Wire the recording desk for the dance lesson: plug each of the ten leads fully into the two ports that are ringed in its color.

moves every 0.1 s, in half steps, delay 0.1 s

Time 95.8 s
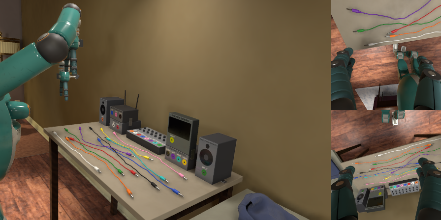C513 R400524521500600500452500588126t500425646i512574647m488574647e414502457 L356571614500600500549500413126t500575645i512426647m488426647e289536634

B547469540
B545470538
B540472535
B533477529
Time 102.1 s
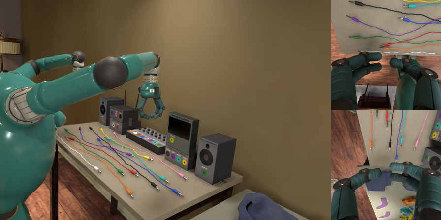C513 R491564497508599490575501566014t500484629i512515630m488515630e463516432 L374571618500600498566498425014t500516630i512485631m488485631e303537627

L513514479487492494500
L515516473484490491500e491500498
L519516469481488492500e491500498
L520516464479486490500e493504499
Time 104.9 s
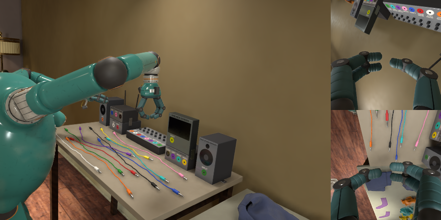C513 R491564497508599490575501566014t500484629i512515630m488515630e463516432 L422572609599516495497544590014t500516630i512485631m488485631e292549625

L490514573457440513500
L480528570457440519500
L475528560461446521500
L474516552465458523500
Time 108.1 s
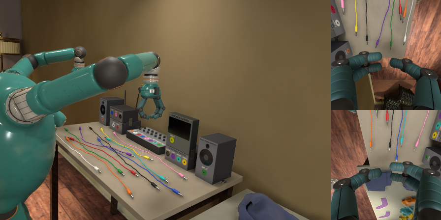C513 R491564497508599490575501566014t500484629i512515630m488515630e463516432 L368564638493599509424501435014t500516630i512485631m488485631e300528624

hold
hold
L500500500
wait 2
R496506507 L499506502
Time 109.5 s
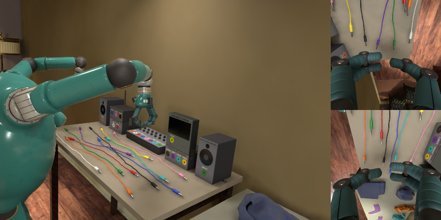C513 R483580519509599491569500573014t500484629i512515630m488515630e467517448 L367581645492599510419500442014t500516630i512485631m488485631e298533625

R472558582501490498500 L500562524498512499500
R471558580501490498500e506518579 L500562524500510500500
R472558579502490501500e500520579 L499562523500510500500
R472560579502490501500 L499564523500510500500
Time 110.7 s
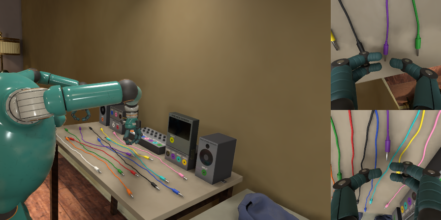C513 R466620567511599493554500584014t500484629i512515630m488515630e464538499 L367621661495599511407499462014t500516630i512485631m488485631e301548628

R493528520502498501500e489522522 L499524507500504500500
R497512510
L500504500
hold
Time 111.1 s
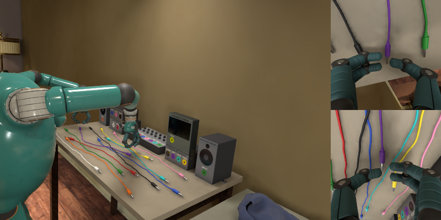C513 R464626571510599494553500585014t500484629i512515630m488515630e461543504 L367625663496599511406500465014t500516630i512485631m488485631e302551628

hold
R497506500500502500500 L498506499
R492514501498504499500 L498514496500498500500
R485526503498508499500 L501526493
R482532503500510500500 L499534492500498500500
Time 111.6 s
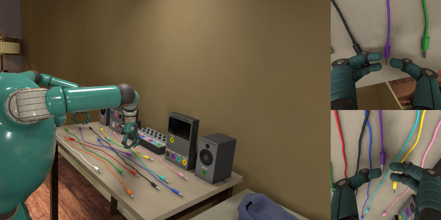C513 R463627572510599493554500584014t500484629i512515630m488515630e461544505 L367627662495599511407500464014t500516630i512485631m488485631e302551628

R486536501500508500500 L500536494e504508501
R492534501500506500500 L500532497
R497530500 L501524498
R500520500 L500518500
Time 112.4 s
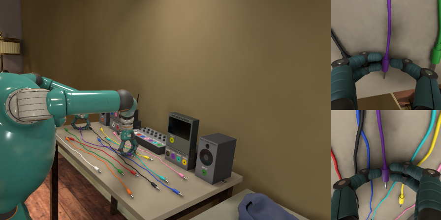C513 R460637572510599493560500580014t500484629i512514630m488515630e460550507 L367637661496599511407500463013t500516630i512486630m488485631e303555628

hold
Ri500501502
Rt500505500i500498501m500496500 Lt500495500i500503502m500504500
Ri500497501m500495500 Lm500505500
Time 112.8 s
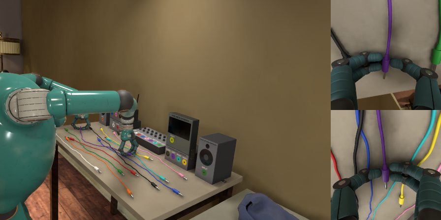C513 R461638572510599493560500580014t500484629i512514629m488515630e460550507 L367637661496599511407500463013t500516630i512486629m488485631e303555628

Lt500500499i500504501m500505500
Rt500499500i500501501m500499500 L496504499t500500499i500499500m500501499
Rt500506496i500496498m500494496 Lt500493495i500504498m500506496
Rt500512492i500491496m500489494 Lt500485491i500508495m500510493
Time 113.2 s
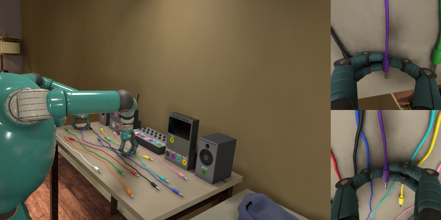C513 R461638572510599493560500580009t500486630i512513630m488513631e460550507 L367637661496599511407500463010t500515630i512488630m488488632e303555628

Rt500517488i500487493m500485491 Lt500482488i500513493m500514491
Lm500514492
Rt500515490i500488494
hold
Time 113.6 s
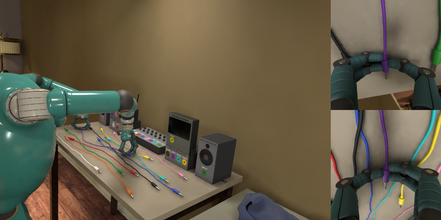C513 R461638572510599493560500580006t500489628i512512628m488512630e460551507 L367637661496599511407500463006t500511628i512488629m488488630e303555628

Rt500515490
R500500500
R496494502 L500494497
R493484505 L501484493
R488466511 L505466485
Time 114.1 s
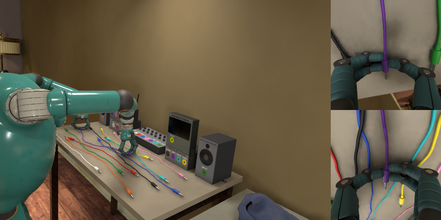C513 R460638572510599493560500580006t500489628i512512629m488512630e460550507 L367637661495599511407500463006t500511628i512488629m488488630e303555628

R482452511e492466506 L506448481500498500500
R481436510500502500500 L503430484502494501500
R479424506500504500500 L495418490502488501500
R477420496500506500500 L480418499500482500500
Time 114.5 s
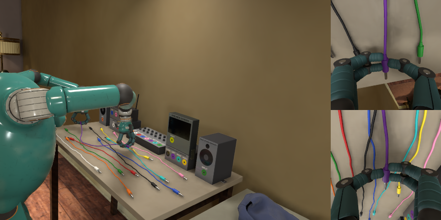C513 R457627574510599493560500580006t500489628i512512629m488512630e459544508 L368626658495599512408500461006t500511628i512488629m488488630e301550628

R472420487500510500500 L462424510500476500500
R461436477499514502500e500450484 L446440520500470500500
R451456471499514502500 L435462523500468500500
R452488470500514500500 L434488525500470500500
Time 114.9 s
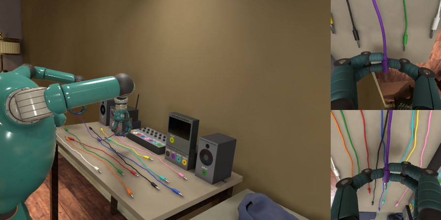C513 R449610571509599492567500575006t500489628i512512629m488512630e459533505 L358609660493599511417500444006t500511628i512488629m488488630e295542626

R461518472500512500500 L442510521499474502500
R476548482 L463538516499484502500
R491566492499502502500 L479560509502492501500
R498578496499502502500 L490576505
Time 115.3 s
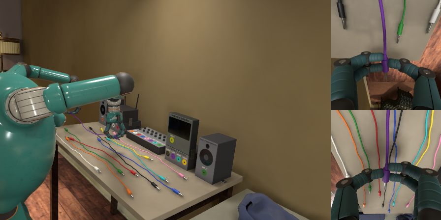C513 R442616566509599491571500570006t500489628i512512629m488512630e460532503 L348613664491599509427500431006t500511628i512488629m488488630e288541623

R503576497e500538513 L495580503e510522506
R501568498 L497576500
R501558498 L499564502
R501544498 L500550500
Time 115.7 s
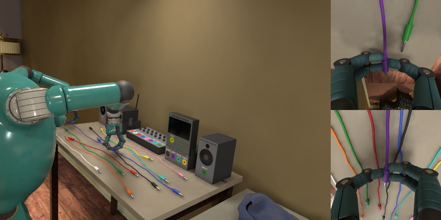C513 R442631565508599491572500569006t500489628i512512629m488512630e460541506 L347629665491599510428500431006t500511628i512488629m488488630e290546625

R501532498 L500536500
R500518500 L500520500
R500512500 L498512499498500499500
hold
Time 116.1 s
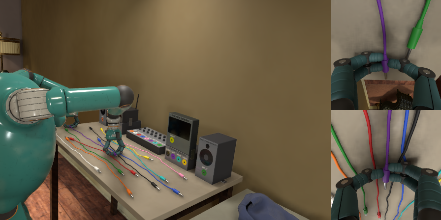C513 R442637565508599491572500569006t500489628i512512629m488512630e460545507 L347636665491599510428500431006t500511628i512488629m488488630e291550625

hold
hold
Ri500488494 Li500513493m500515492
Rt500511493i500491496m500489494 Lt500489492i500510495m500511494
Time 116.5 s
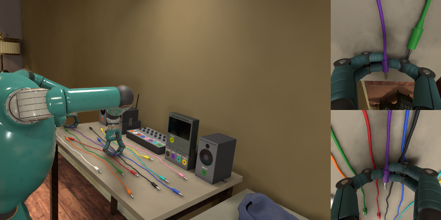C513 R442637565509599491572500570006t500489628i512512629m488512630e460546507 L347637665491599509428500431006t500511628i512488629m488488630e291550625

Rt500502498i500498499m500497498 Lt500498498i500502499m500503498
Rt500495501i500504501m500504500 Lt500505501i500496501m500496500
Rt500494502i500505502m500505501 Lt500507501i500495501m500495500
Rt500494502i500506502m500505501 Lt500506501i500494501
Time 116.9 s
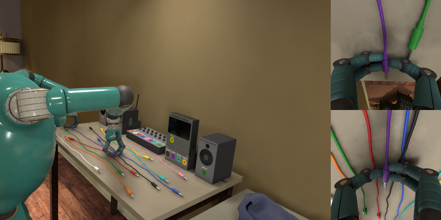C513 R442637565509599491572500570010t500486629i512513629m488513630e460546507 L347637665491599509428500431010t500514629i512487630m488486630e291550625

Rt500496501i500505502 Li500497501m500497501
Rt500499500 Lt500501500m500499500
Ri500503501
R500496500m500500499 L500496500
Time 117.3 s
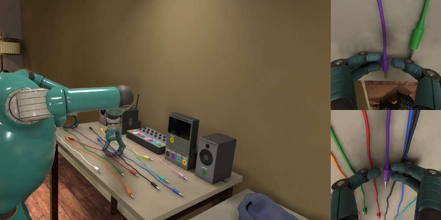C513 R442637565509599491572500570018t500482630i512517630m488517631e460546507 L347637665491599509428500431018t500518629i512483631m488483630e291550625

R502490501i500502501m500499500 L500488500i500501500
R502478501 L502476501
R500466500i500499500 L503468500
R500462500 L503462500m500500501
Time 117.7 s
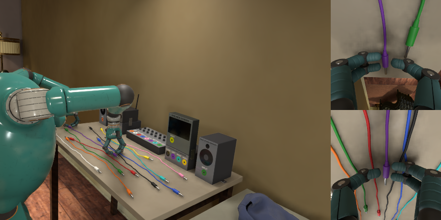C513 R443634565509599491572500570018t500482629i512519631m488516631e460544507 L347633665492599509428500431018t500518629i512484631m488483630e291549625

R500464500i500498499 L502462501
R500470500 L500470500
R500480500m500501500 L500482500
R500492500 L500492500
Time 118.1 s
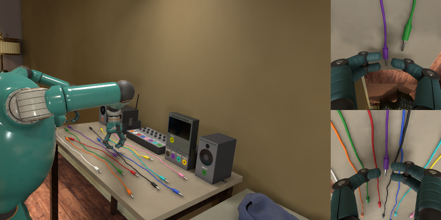C513 R442627565509599491572500570017t500482629i512517631m488516631e460540505 L347626665492599509428500431018t500518629i512484631m488483631e290546624

hold
hold
R504492493t500502500i500498500m500498500e500486494 L501492496t500498500i500501500m500502500
R506482484500502500500t500503499i500498499m500498499 L505484488t500498499i500502499m500503499
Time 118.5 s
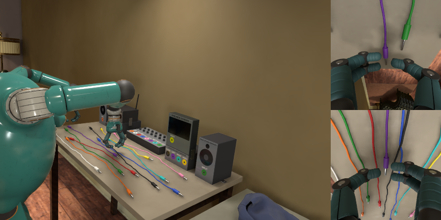C513 R443626565508599491572500570018t500482629i512517630m488517631e460539505 L347625665491599509428500431018t500518629i512484631m488483631e289545624

R513468466500504500500t500502500i500498500m500498500 L512470476t500498501i500501500m500502500
R519464448500504500500t500503498i500498499m500497498 L516464463t500497499i500503499m500503499
R529462430500506500500t500499500i500500501m500500501 L522460450t500501500i500500501m500501500
R535468417500508500500t500499500m500500501 L527468438t500500501m500499500
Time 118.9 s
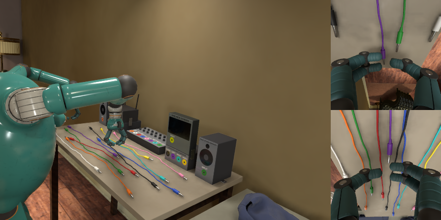C513 R446619557509599491574500568012t500485629i512515630m488514630e463534498 L350618659492599509428500431012t500515629i512486630m488486630e288543624

R537482408500510500500t500499501m500501501e530472410 L532480430t500501500i500499500m500499500
R538492403500510500500e524478407 L534490424500502500500t500500501
R538496401499510502500e521484402 L534496421
R538496401499510502500 L535496422
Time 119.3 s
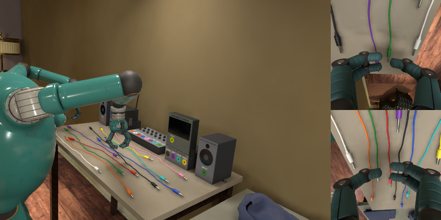C513 R454616537508599491578499562014t500484629i512515631m488515631e470528479 L357615643492599509427500432014t500516629i512485630m488485630e289541624

R539498399498510499500 L535500419500500500500e528504511
R539498399498510499500 L535498419e535506512
R538498401500508500500 L536498421500502500500e539510513
R538498401499508502500 L535496422
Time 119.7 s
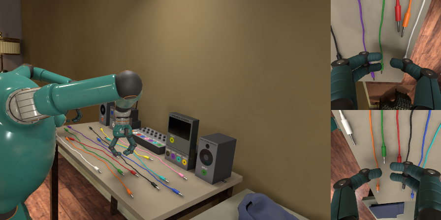C513 R462615515507599491583499556014t500484629i512515631m488515631e472526456 L364614625491599509427500432014t500516630i512485630m488485630e295542626

R539502402497510500500 L534502424
R538510403497510500500 L533512428
R537522408500508500500 L532524430
R535534414500506500500 L528536434498502499500
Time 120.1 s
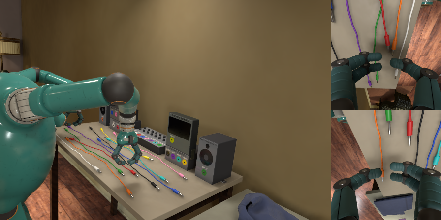C513 R471616494506599490586500551014t500484629i512515631m488515631e468527434 L371616609491599509427500432014t500516630i512485630m488485630e305546628

R528542424498506499500 L524542444
R524542439498506499500 L521542454
R518534457 L513532469
R511522472 L508520481501500498500
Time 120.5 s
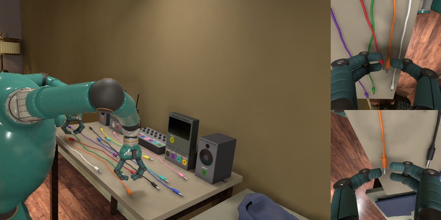C513 R476625479506599489588500547014t500484629i512515631m488515631e463530421 L376624597491599509426499433014t500516630i512485630m488485630e316554629

L504510493
L500504497
hold
R500500500 L500500500
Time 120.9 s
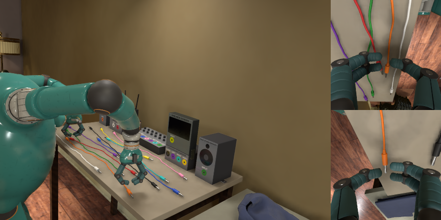C513 R477627476506599489588500547014t500484629i512515631m488515631e462531419 L377626595492599509426500433014t500516630i512485630m488485630e319557629

R500502500
R499506502e503496508
R496514507
R495524512
R494532510
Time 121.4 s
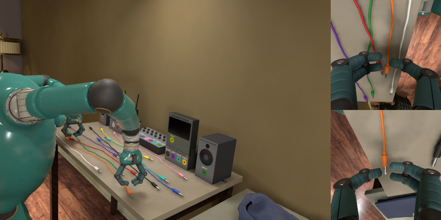C513 R477628477506599489588500547014t500484629i512515631m488515631e463531420 L377626595492599509426500433014t500516630i512485630m488485630e319557629

R495534506500498500500
R496532505
R499526502
R500520500
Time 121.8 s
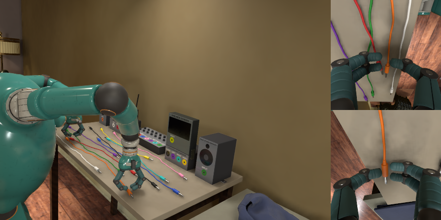C513 R476635479506599489588500548014t500484629i512515631m488515631e466533425 L377626596492599509426500433014t500516630i512485630m488485630e319557629

R500512500
R500508500
hold
hold
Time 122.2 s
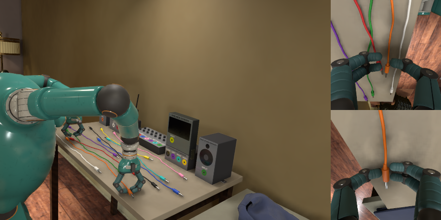C513 R476638479506599489588500548014t500484629i512515630m488515631e467534426 L377626596492599509426500433014t500516630i512485630m488485630e319557629

hold
Rt500503501i500498502m500496500
Rt500505500i500497501m500495499
Ri500496501m500495500
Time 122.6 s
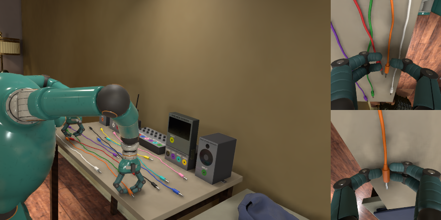C513 R476638479506599489588500548013t500485629i512514629m488515631e467534426 L377626596492599509426500433014t500516630i512485630m488485630e319557629

Rt500499500i500496501m500500499
Rt500502498i500499500m500497498
Rt500509494i500494497m500492495
Rt500516489i500490494m500487492
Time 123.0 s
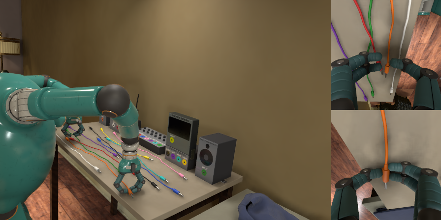C513 R476638479506599490588500548010t500486630i512512630m488513631e467534426 L377626596492599509426500433014t500516630i512485630m488485630e319557629

Rt500517489i500488494m500486492
Ri500488494m500485492
hold
Ri500487494
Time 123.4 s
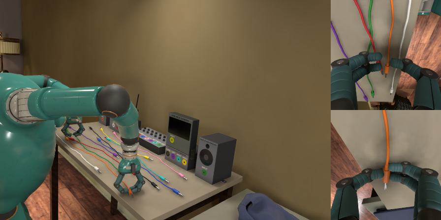C513 R476638479506599490588500548006t500489628i512512629m488512630e467534426 L377626596492599509426500433014t500516630i512485630m488485630e319557629

hold
hold
R500496497
R501488496
R510476495500498500500
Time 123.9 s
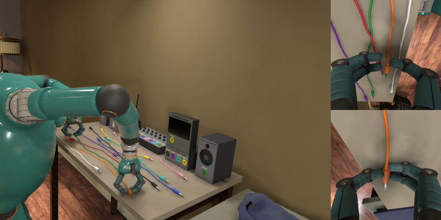C513 R476638479506599489588500548006t500489628i512511629m488512630e467534425 L377626596492599509426500433014t500516630i512485630m488485630e319557629

R518470489500494500500
R531468479500486500500
R543470471500480500500
R551474462500476500500
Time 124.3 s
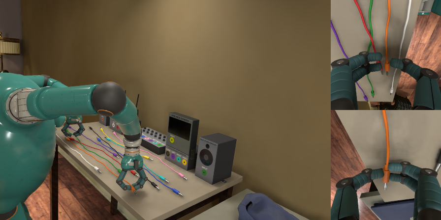C513 R479633477506599490586500551006t500489628i512511629m488512630e464532421 L377626596492599509426500433014t500516630i512485630m488485630e319557629

R556478456500476500500
R554480459500482500500
R547484464500488500500
R533488473498492499500
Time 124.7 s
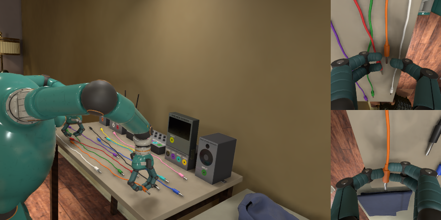C513 R491627468508599491576499565006t500489628i512511629m488512630e459531414 L377626595492599509426500433014t500516630i512485630m488485630e319557629

R520492486498494499500
R508496494
hold
hold
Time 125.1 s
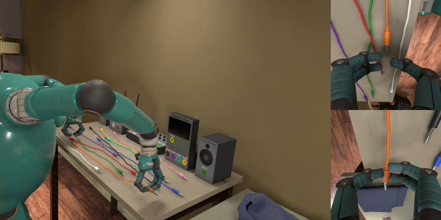C513 R496625464509599491573499568006t500489628i512511629m488512630e458531412 L377626596492599509426500433014t500516630i512485630m488485630e319557629

hold
L505504494e510498498
L513510488500498500500
L524518478500496500500
